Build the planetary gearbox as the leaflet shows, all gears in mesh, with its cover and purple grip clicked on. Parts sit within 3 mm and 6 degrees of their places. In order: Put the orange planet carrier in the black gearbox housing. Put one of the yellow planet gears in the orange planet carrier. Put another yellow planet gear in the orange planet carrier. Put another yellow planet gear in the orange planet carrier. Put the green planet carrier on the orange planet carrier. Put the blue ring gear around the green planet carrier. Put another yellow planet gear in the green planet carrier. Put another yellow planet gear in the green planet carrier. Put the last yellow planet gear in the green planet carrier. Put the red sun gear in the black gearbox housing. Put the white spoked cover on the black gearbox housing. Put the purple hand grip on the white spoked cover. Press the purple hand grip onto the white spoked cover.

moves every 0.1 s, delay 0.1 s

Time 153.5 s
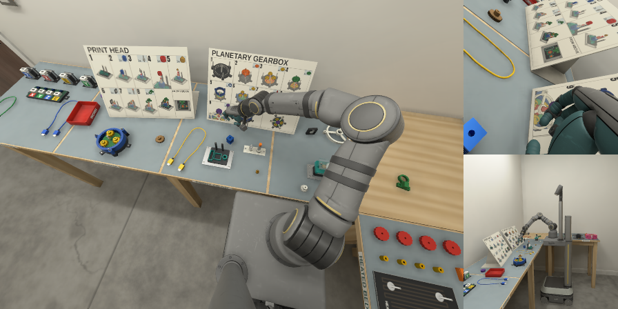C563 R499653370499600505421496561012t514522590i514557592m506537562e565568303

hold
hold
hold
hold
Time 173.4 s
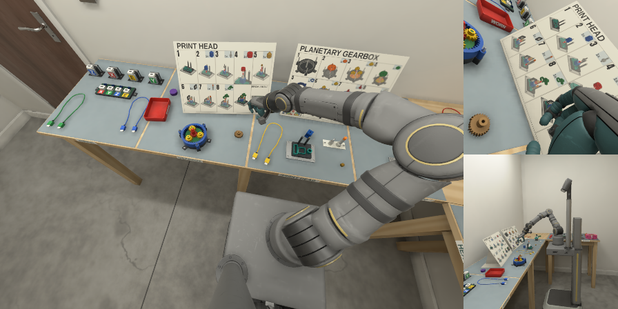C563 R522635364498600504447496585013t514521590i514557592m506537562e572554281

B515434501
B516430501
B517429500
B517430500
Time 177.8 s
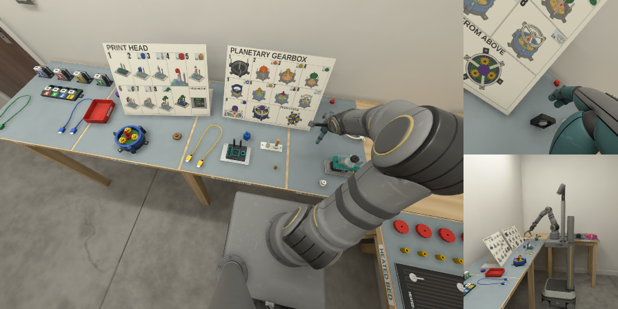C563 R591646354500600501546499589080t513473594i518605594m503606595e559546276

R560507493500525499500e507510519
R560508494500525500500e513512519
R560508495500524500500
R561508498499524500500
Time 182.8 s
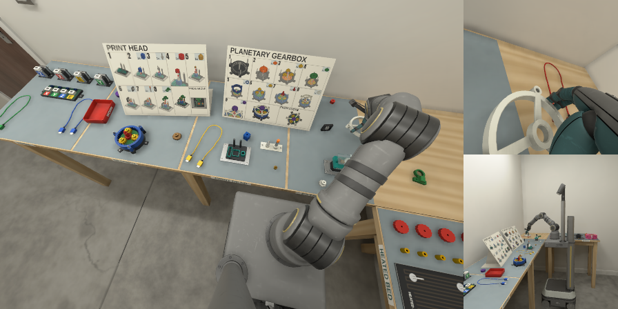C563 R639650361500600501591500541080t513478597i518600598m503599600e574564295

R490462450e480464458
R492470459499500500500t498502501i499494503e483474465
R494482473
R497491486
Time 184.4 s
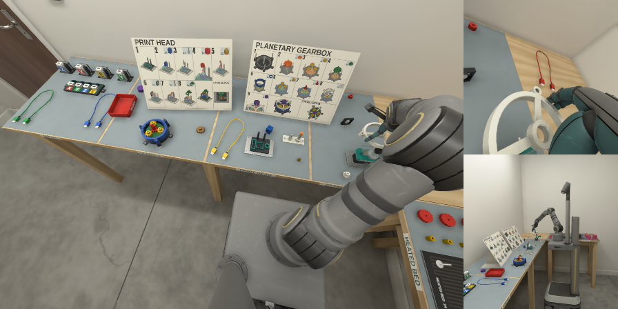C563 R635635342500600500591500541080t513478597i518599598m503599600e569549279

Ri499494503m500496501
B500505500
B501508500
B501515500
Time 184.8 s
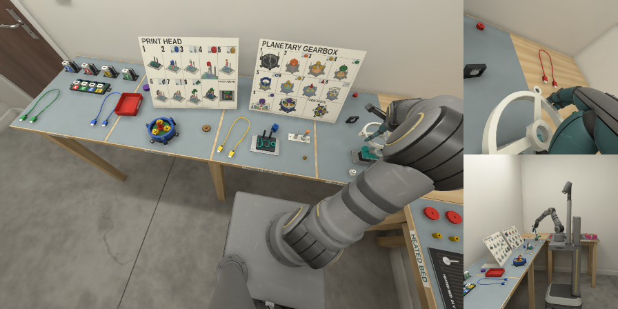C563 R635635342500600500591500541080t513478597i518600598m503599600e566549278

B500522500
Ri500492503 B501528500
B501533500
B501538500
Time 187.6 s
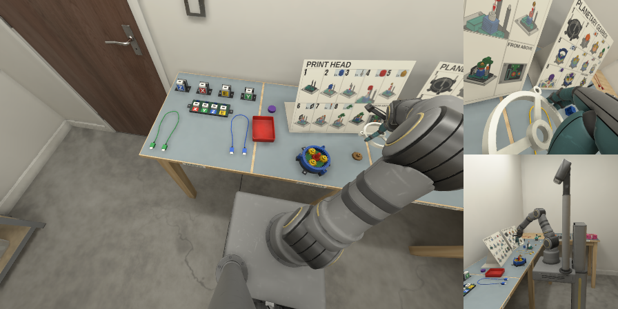C563 R635635342500600500591500541080t513478597i518599598m503599600e570549277

B502558500
B502554499
R501500500 B501550500
B501545500
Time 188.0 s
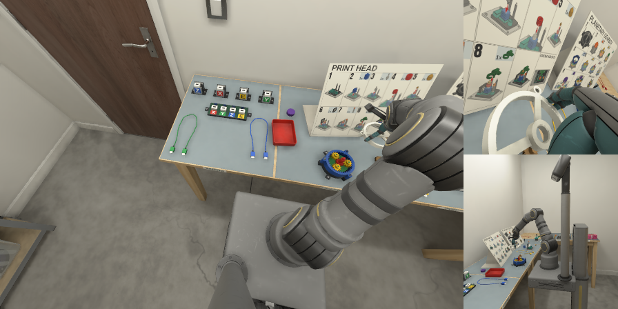C563 R635635342500600500591500541080t513478597i518599598m503599600e569549278

B501539500
B501533499
B501528500
B501523500
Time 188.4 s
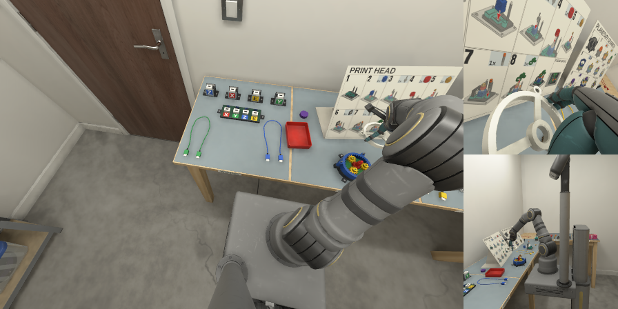C563 R635635342500600500591500541080t513478597i518599598m503599600e568549278

B501517500
B500510500
hold
hold
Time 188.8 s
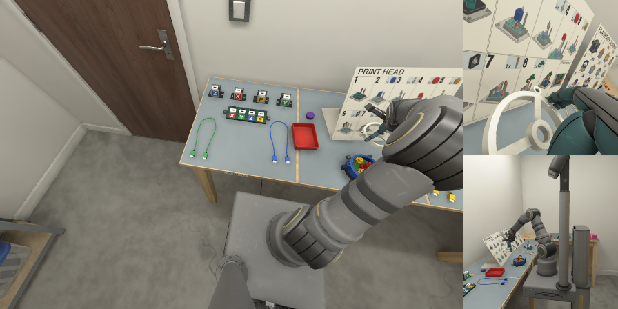C563 R635635342500600500591500541080t513478597i518599598m503599600e567549278

hold
hold
hold
R498503491500501500500
R497507481501502500500
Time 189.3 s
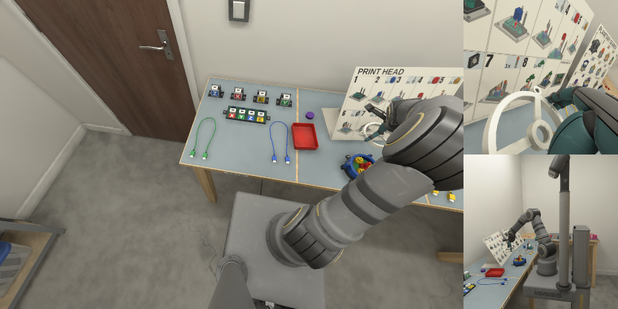C563 R635635342500600500591500541080t513478597i518599598m503599600e566549278

R494514467501503501500
R492519459502504501500
R491524454502505501500
R491527456502505501500
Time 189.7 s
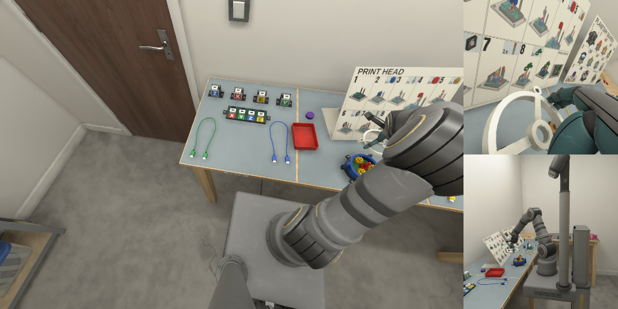C563 R634638334500600501592500539080t513478597i518599598m503599600e564547276

R493528466501504501500
R495526479
R498519490
hold
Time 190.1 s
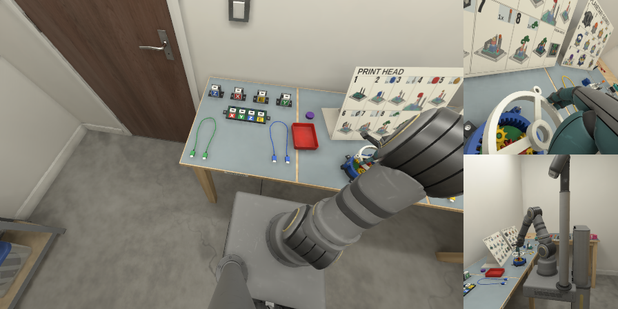C563 R631647322499600503594500534080t513478597i518599598m503599600e561546276

hold
hold
R500500500
hold
hold
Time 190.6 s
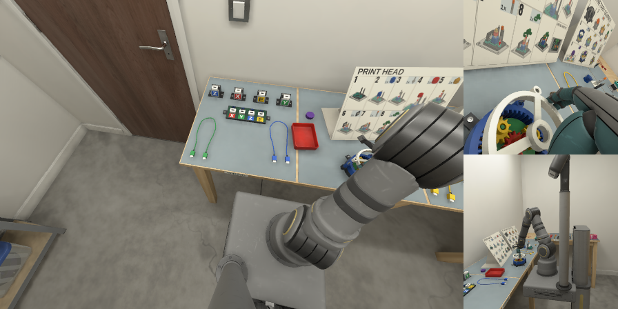C563 R631650321499600503594500534080t513478597i518599598m503599600e561547278

R499507501
R499513501
R499515502
R500511501500500499500
R501507501
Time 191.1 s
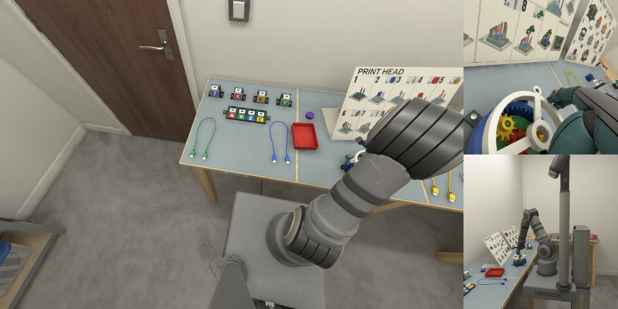C563 R631653321499600503594500534080t513478597i518599598m503599600e560549283

R501505500
R500508500
R500509500
R500508501
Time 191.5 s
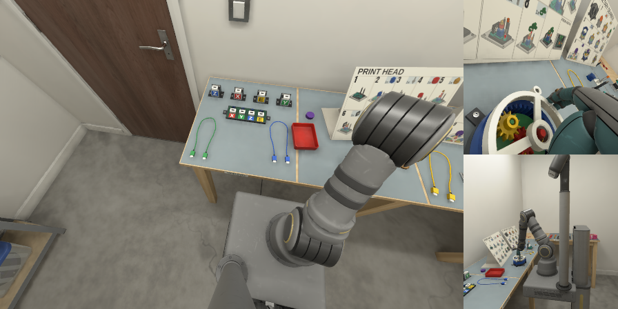C563 R631655321500600503594499534080t513478597i518599598m503599600e558551288

hold
hold
R500500500
hold
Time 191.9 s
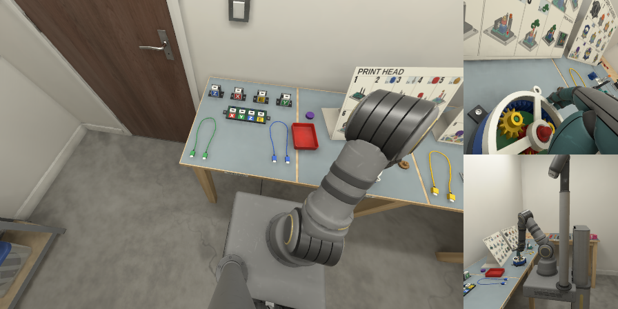C563 R631657321500600503594499534080t513478597i518599598m504599600e557553291

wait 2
Rt499511504i499485505m501491502
R500499500t500527508i499475507m501485503
Rt501540508i499466506m501480503
R500501500t501540508e498502504
R500504500t501543508i498466506m500480503e497504508
R500506500e496507511
R500508500e496508512
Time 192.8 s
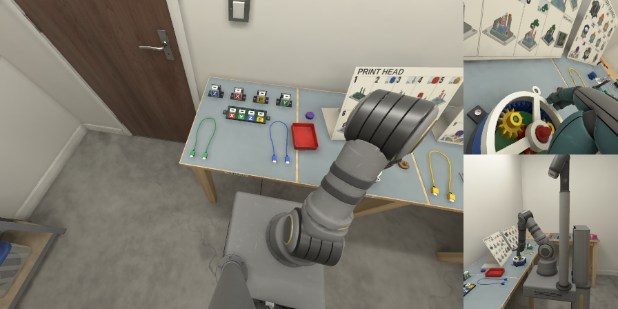C563 R631657321500600503594499534080t513479597i519597599m504597601e557553291

R500510500e496509514
R500512500e496510515
R500513500t503548506i499469506m500482502e497511516
R500514500e496512516
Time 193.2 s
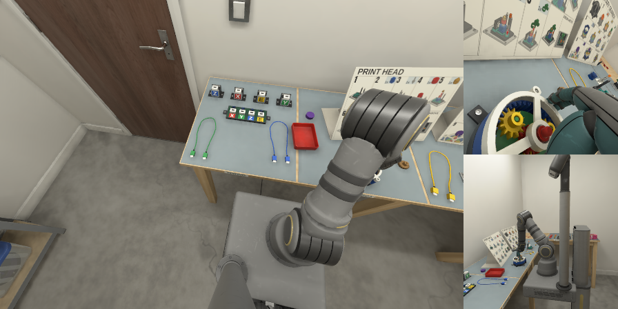C563 R631658321500600503594499534080t513479598i518597599m503597601e557554293

R500514500e496512516
R500514500
hold
R500512501
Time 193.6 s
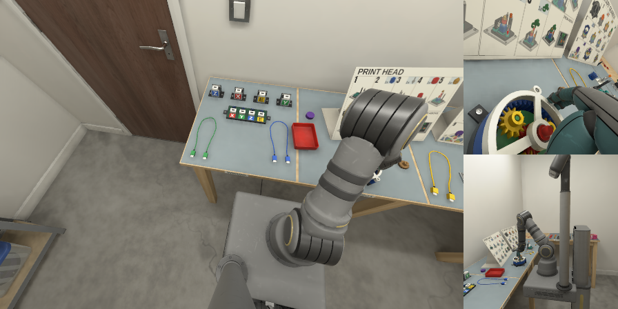C563 R632658321500600504594499534080t514479598i518598599m503597600e558554293

R500510501
R500508501
R500506501
R501506501
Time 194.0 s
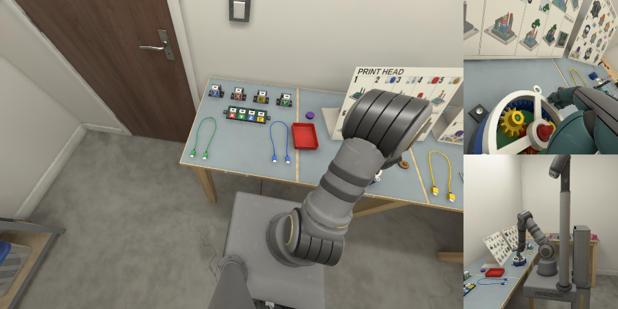C563 R631657321499600503594499535080t514480598i518598598m503598600e558553292

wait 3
R501505501t502544506i499470507m500482503
R501504501t501536507i499475507m500486503
R501503501t500527506i499480506m500489503
R501501501t500519505i499485505m501491502
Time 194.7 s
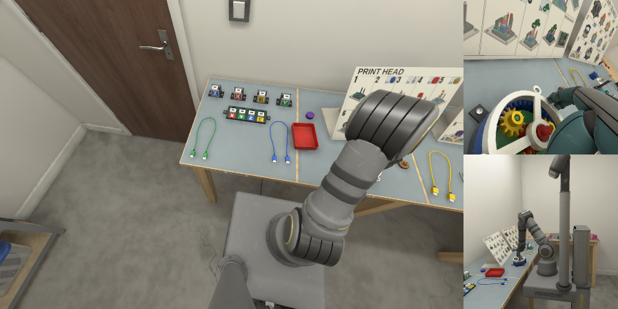C563 R631657321499600503594500535080t514480599i518599598m503599600e558553291

R501500501t500512504i499490504m500494502
R501498501t499508503i499491504m500494502
Rt499506502i499492504m500494502
R501497501t500505501m500495501
R501497500i500494503m500496501
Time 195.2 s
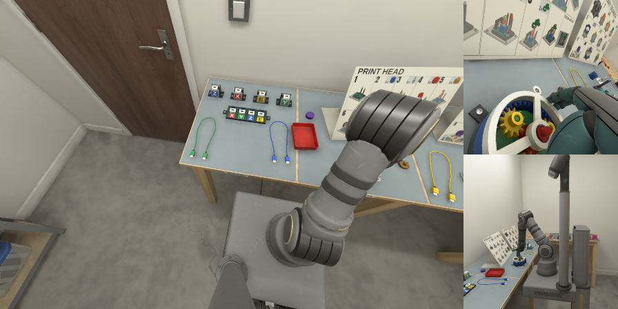C563 R631657321499600503594500534080t513479598i518600598m503599600e557552290

Rt500505502
Rt500504502m500497501
Ri499495502
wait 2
Rt500502501i500498501m500499500
Rt501500500i501500500m500501500
Rt499499499i500501499m500501499
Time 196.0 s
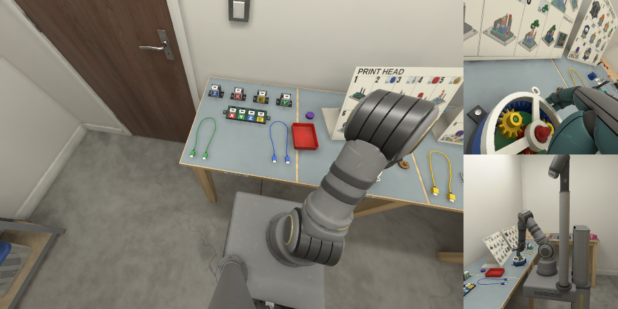C563 R631657321500600503594499534080t514479598i518599598m503599601e557552290

Rt499498499i500502499m500502499
Rt499497498i500503498m500502498
Rt500497498i500503498m500503498
Rt500496497i500504496m500505496
Rt500498498
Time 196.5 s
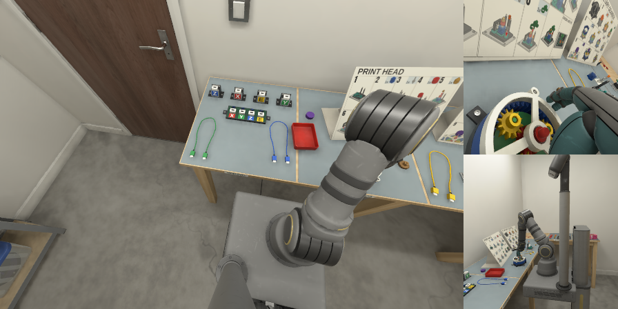C563 R631656321500600503594499534080t513476596i519602597m503602599e557552290

Ri499502498
Rm501500499
R499495502
R497485504500500501500i500499501
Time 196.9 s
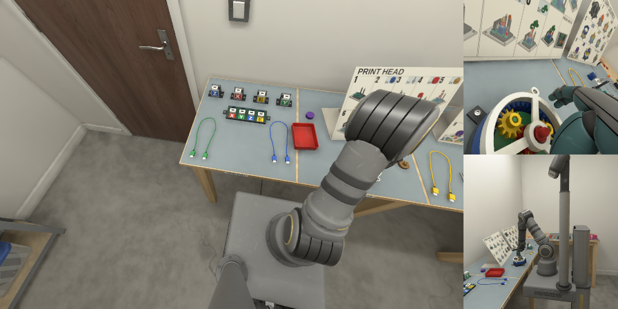C563 R631656321500600503594499534080t513474593i518605594m503605595e557552290

R495478511
R491478519500500500500
R490485522
R492493517
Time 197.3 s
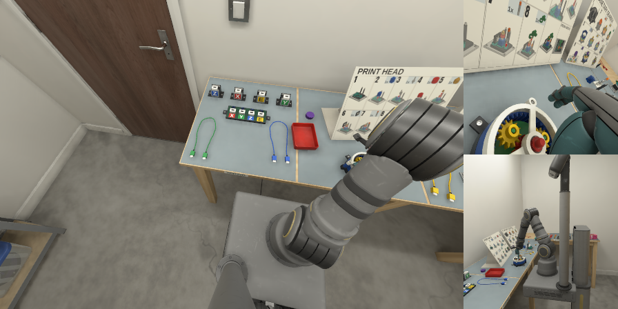C563 R629650325499600503594500534080t513474593i518604594m504605595e560548281

hold
hold
hold
hold
hold
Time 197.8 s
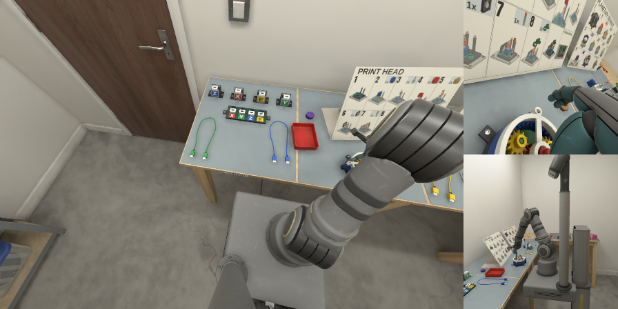C563 R628649327499600503594500534080t513474593i518604595m504605595e560548280

hold
R501501501
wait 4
R492496508t499505503i500494504m500495504
R484492518t499510507i500488508m500489508
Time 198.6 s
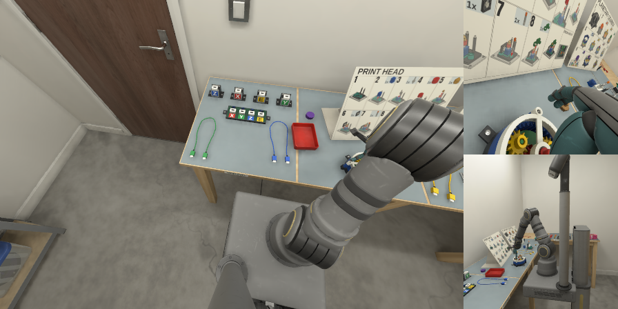C563 R628650328499600503594500534080t513474593i518604595m504605595e560548281

R471487532500499500500t500511507i500488508m500488508
R463485542i500488507m500487506
R457484548499498500500t500505503i500486504m500487503
R454485550t500504502i500487502m500488501
